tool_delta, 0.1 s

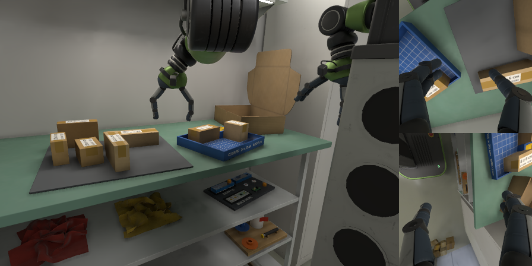R 362 98 681, -18 94 29, -49 -34 80, 126, tips 0 -75 146, 12 74 147, -12 74 147. L -82 146 733, 0 100 0, -100 0 -4, 88, tips 0 53 145, 12 -52 147, -12 -52 147. Base. Camera 277, 1 27 96, 100 -4 0

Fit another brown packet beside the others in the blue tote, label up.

R500500500500500500500i500500500m500500500 L547570500499500473501t500500500i500500500m500500500
